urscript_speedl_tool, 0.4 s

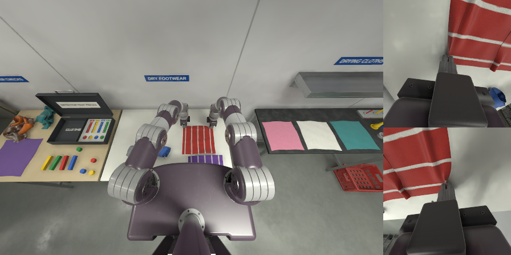R 160 902 524, 0 100 -5, 1 5 100, 2. L -59 902 531, 0 100 -6, -1 -6 -100, 2. Base. Head 0 60. Camera 1775, 0 87 50, 100 0 0

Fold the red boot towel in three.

speedl(in_tool([0.002, -0.005, 0.000, 0.01, 0.00, 0.00]), a=5) # right
rq_move(251) # right
speedl(in_tool([0.001, 0.006, 0.000, -0.02, -0.01, 0.01]), a=5) # left
rq_move(255) # left
set_base([0.000, 0.000, 0.000])
set_head([0.00, 0.00])
